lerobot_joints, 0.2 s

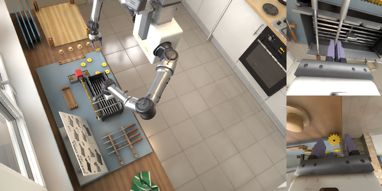R joints 64 79 -121 111 -82 26 -76, 276 -376 862, 1 47 -88, -100 1 0, 56. L joints 89 44 -115 118 77 -67 77, 428 190 1001, 0 0 -100, 0 -100 0, 5. Torso joints 466. Base. Camera 757 857 2454, -34 -35 -87, -87 46 16
{"right_j1.pos": 64.3, "right_j2.pos": 79.0, "right_j3.pos": -120.8, "right_j4.pos": 111.5, "right_j5.pos": -81.9, "right_j6.pos": 26.5, "right_j7.pos": -76.0, "right_grip.pos": 59, "left_j1.pos": 89.0, "left_j2.pos": 43.7, "left_j3.pos": -115.4, "left_j4.pos": 117.6, "left_j5.pos": 76.5, "left_j6.pos": -67.5, "left_j7.pos": 76.7, "left_grip.pos": 5, "t1.pos": 465.8, "forward.pos": 0.0, "left.pos": 0.0, "turn_left.pos": 0.0}

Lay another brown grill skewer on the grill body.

{"right_j1.pos": 62.7, "right_j2.pos": 76.5, "right_j3.pos": -121.0, "right_j4.pos": 109.5, "right_j5.pos": -81.8, "right_j6.pos": 24.5, "right_j7.pos": -75.9, "right_grip.pos": 59, "left_j1.pos": 87.7, "left_j2.pos": 43.4, "left_j3.pos": -115.6, "left_j4.pos": 116.7, "left_j5.pos": 75.4, "left_j6.pos": -66.8, "left_j7.pos": 76.7, "left_grip.pos": 0, "t1.pos": 465.8, "forward.pos": 0.0, "left.pos": -0.1, "turn_left.pos": 0.0}
